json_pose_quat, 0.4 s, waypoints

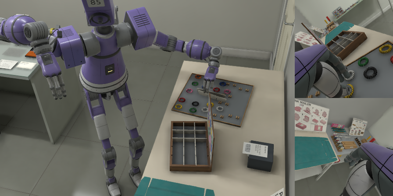R 431 -321 572, 0 0 -100, 100 0 0, 96, tips 15 -12 123, 21 106 124, 4 106 125, -13 107 122. L 229 507 85, 18 -18 -97, -68 68 -25, 13, tips 15 -32 124, 24 -61 125, 7 -61 125, -10 -40 66. Base. Camera 1574 -434 1397, -71 30 -64, 43 90 -6
{"right": {"position": [0.431, -0.321, 0.572], "rotation": [0.001, -0.707, -0.707, -0.001], "gripper": 0.096, "thumb": [0.015, -0.012, 0.123], "index": [0.021, 0.106, 0.124], "middle": [0.004, 0.106, 0.125], "ring": [-0.013, 0.107, 0.122]}, "left": {"position": [0.229, 0.507, 0.085], "rotation": [0.047, -0.379, 0.917, -0.118], "gripper": 0.013, "thumb": [0.015, -0.032, 0.124], "index": [0.024, -0.061, 0.125], "middle": [0.007, -0.061, 0.125], "ring": [-0.010, -0.040, 0.066]}, "base": [0.000, 0.000, 0.000]}

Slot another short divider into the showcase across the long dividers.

{"right": {"rotation": [0.001, -0.707, -0.707, 0.000]}, "left": {"position": [0.201, 0.561, 0.065], "rotation": [0.052, -0.321, 0.934, -0.148], "ring": [-0.010, -0.040, 0.065]}}
